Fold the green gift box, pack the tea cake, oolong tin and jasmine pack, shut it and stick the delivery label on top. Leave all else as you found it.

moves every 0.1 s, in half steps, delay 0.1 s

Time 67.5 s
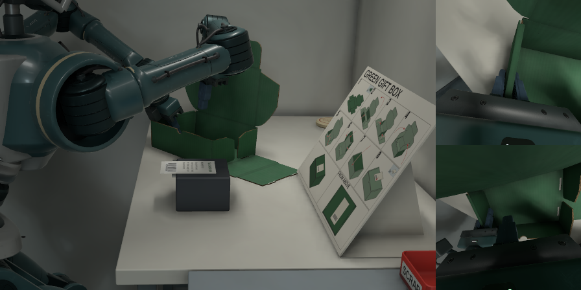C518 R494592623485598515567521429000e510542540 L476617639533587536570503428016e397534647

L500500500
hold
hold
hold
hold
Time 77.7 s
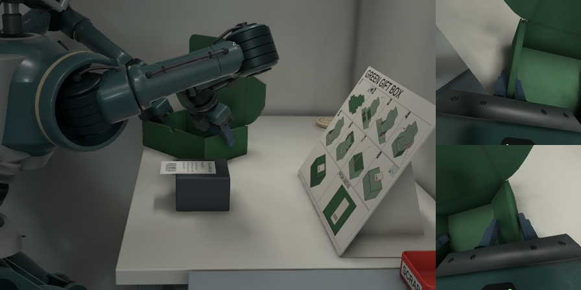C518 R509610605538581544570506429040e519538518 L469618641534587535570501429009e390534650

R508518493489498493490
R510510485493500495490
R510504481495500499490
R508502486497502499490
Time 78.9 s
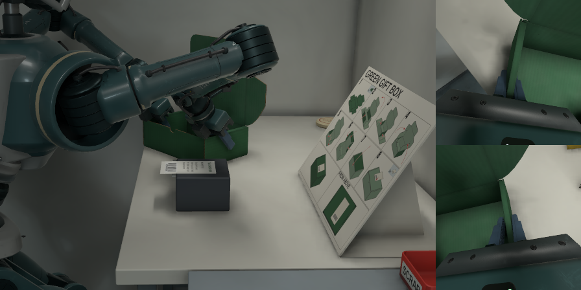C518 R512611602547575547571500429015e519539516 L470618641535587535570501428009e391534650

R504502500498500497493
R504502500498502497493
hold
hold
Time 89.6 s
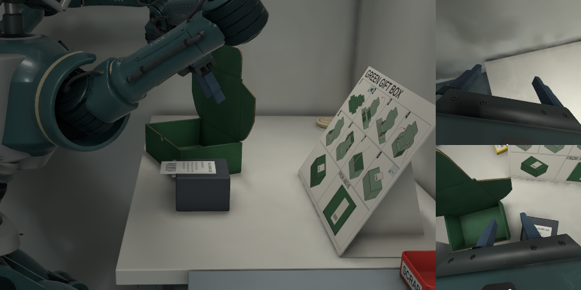C518 R503571561546587519539500408050e508518482 L472571690520587546592500461110e389524648

B508515461
B509519452
B511522445
B512525438
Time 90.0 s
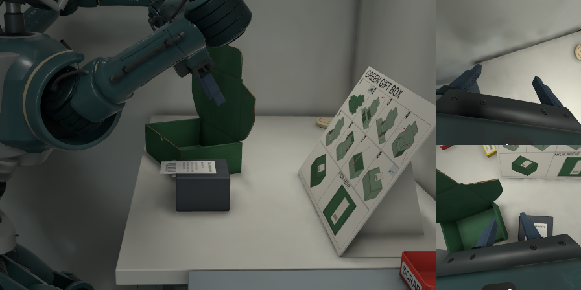C518 R504571555548587513527500404050e498518475 L490572687525587543586500450110e403524657

B514527432
B515529427
B516531423
B516531421
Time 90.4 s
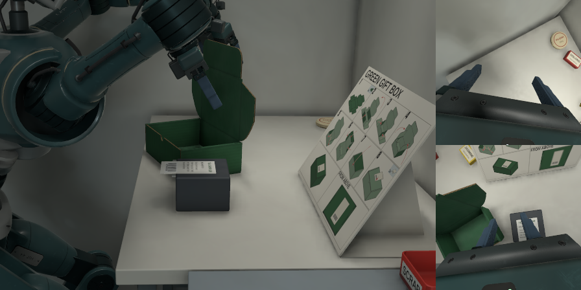C518 R503571546550587503506500400050e481518469 L517572677534587537574500433110e426524666

B517531419
B517531420
B516531422
B516530424
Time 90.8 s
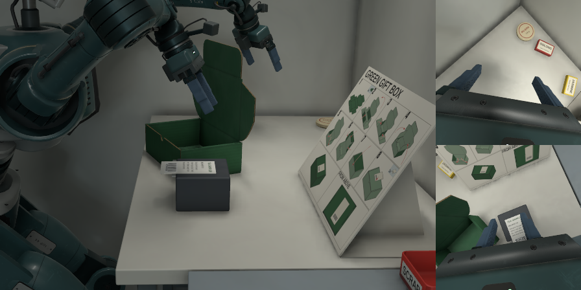C518 R500571535549587491482500402050e460518466 L545572660542587528556500417110e455524670

B515529428
B514527433
B512524439
B510521446
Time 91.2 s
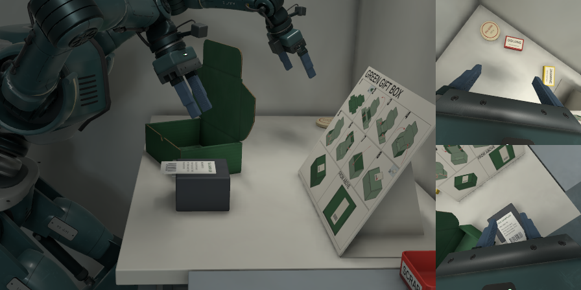C518 R496571527546587481461500408050e442518467 L566572639547587518537500407110e479524669

B508518455
B507514464
B505511473
B503507483
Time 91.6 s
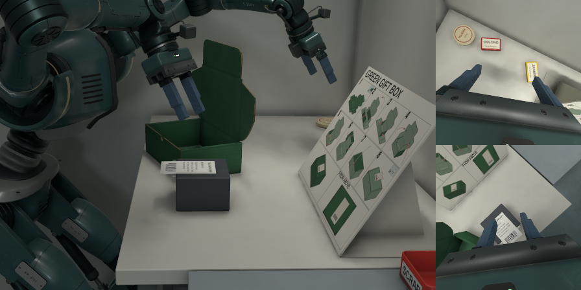C518 R492571522543587475450500413050e432518470 L576572624549587512524500403110e492524665

B502503492
hold
hold
hold
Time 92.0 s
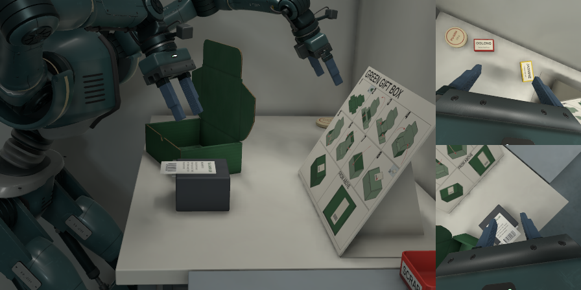C518 R491571521543587474448500415050e431518470 L578572621549587511522500402110e494524665

L507514540500492500500
L517530578500484500500
L521538597500480500500
L519536598500480500500
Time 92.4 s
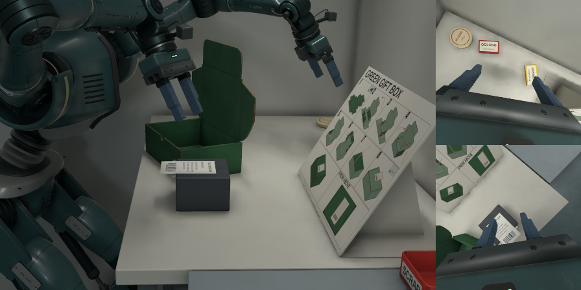C518 R491571521543587474448500415050e431518470 L580576632548587515529500404110e493527671

L519534593500482500500
L519534593500482500500e498532533
L520536595500482500500e501534530
L519536593500480500500
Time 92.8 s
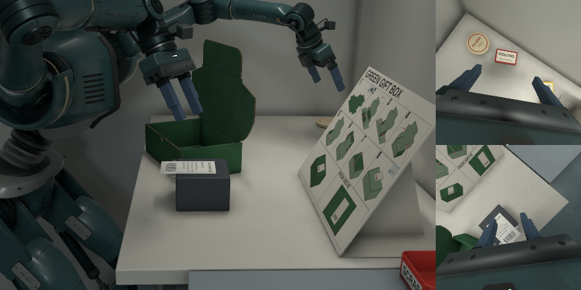C518 R491571521543587474448500415050e431518470 L584583653545587521543500410110e493533678

L518536591500480500500
L517538590500482500500
L517544590502484499500
L513546583502484499500
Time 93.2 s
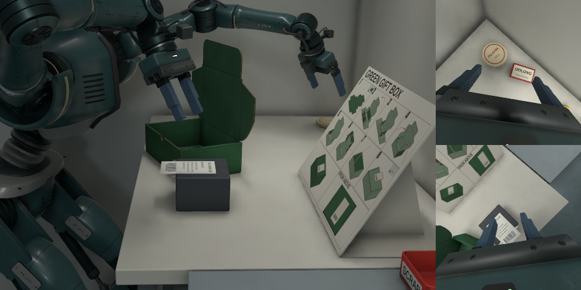C518 R491571521543587474448500415050e431518470 L588591673542587527555500416110e493539681

L506530552
L503510517
L500498500500500500500
hold
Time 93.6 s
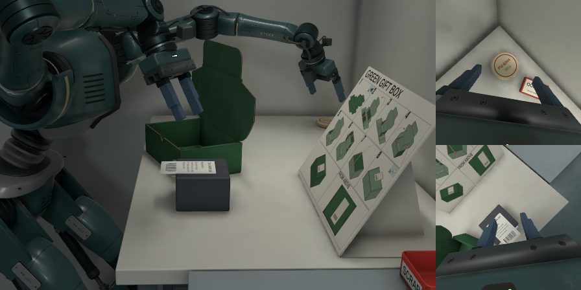C518 R491571521543587474448500415050e431518470 L589597682540586530559500420110e494542682

hold
hold
hold
L503538505
L506572515e507542505
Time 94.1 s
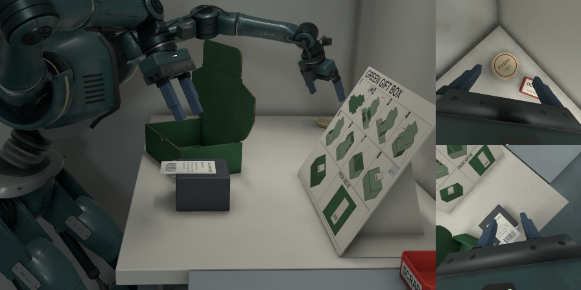C518 R491571521543587474448500415050e431518470 L589599682540587530560500420110e494543681

L512582521
L516570521
L521556516
L520546514500500500496
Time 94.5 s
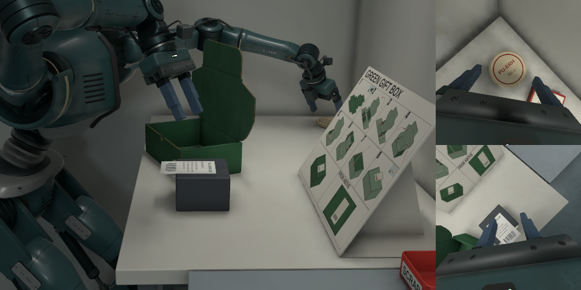C518 R491571521543587474448500415050e431518470 L593615686540587530560500420110e497553679

L516536512
L514526508
L507514505
hold
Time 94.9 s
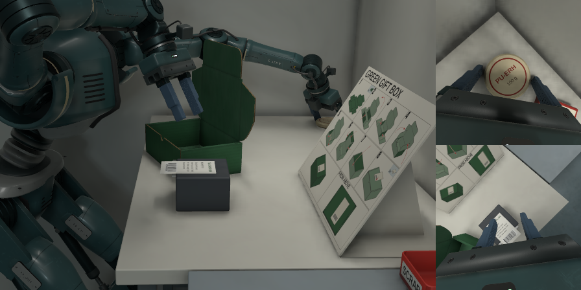C518 R491571521543587474448500415050e431518470 L595620688540587530560500420106e499558675

hold
L501504502500500500496
hold
hold
L501504502502500499496
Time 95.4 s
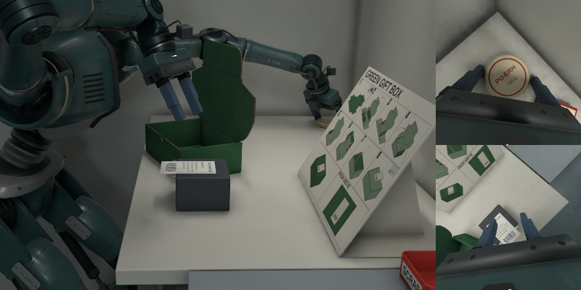C518 R491571521543587474448500415050e431518470 L595621688540587529559500420102e499558675

hold
L499504503500500500496
hold
L499504503501500502496
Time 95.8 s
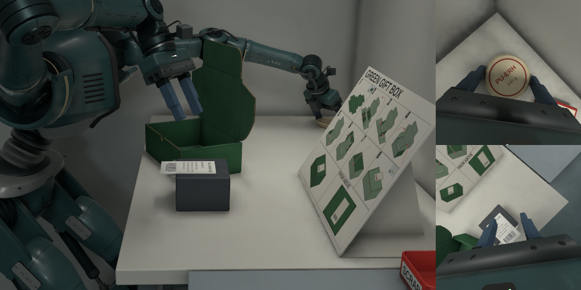C518 R491571521543587474448500415050e431518470 L595620688541586530559499419094e499558675

hold
L499504503500498500496
hold
L498504501501500502506
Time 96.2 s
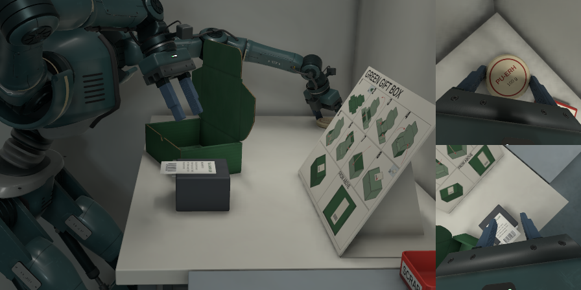C518 R491571521543587474448500415050e431518470 L595620688541586530560500420093e499558675

hold
hold
L498504501501500502506
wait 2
L498474501
L498444501500500500500
L501424497
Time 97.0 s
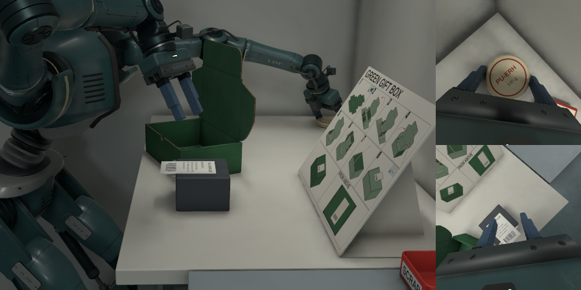C518 R491571521543587474448500415050e431518470 L595617688540586530559500420092e499555676

L500426491500504500500
L502432483500514500500
L501438474500526500500
L501442469500532500500
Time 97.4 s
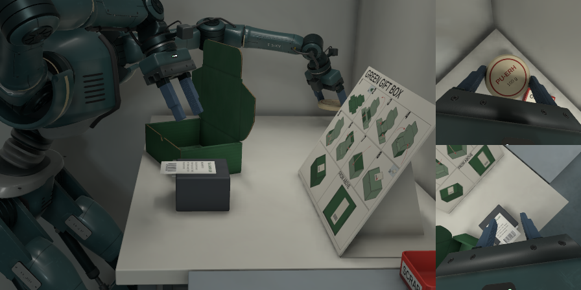C518 R491571521543587474448500415050e431518470 L596602686543586527554500416092e497548679

L501442465500534500500
L502442464500534500500
L502446467500532500500
L501468478500520500500
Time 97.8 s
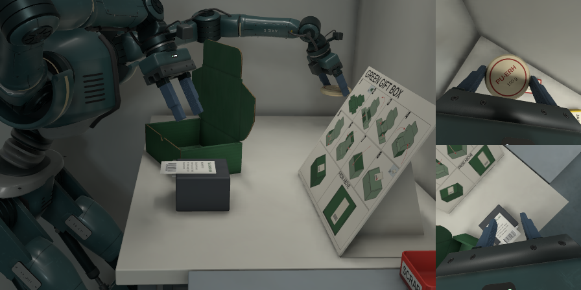C518 R491571521543587474448500415050e431518470 L596589678548586515530500405092e495544681

L500488493
hold
hold
hold
B497497502
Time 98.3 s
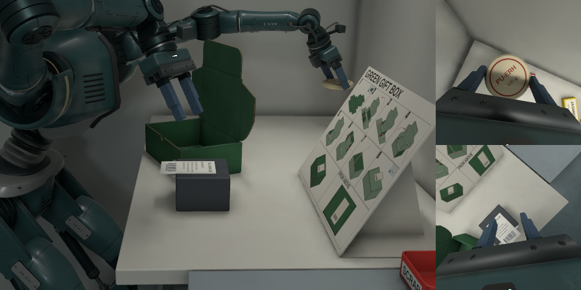C518 R491571521543587474448500415050e431518470 L596586676549586513525500403092e495543681

B491492506
B485487512
L497496499500500500500 B479482516
B474477520
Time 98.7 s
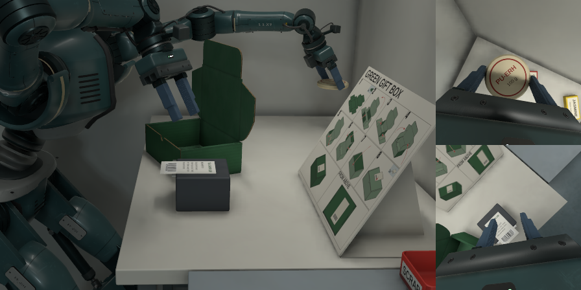C518 R488571520543587475450500413050e428518467 L589587678549586514527500404092e485543679

B470472523
B466469527
B462466529
B460464531
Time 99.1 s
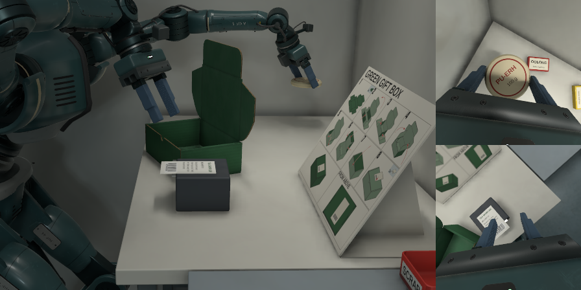C518 R477571517545587478457500410050e421518459 L566587682547586517534500406092e461543675

B459462532
B459462532
B459463532
L500500500 B460464531
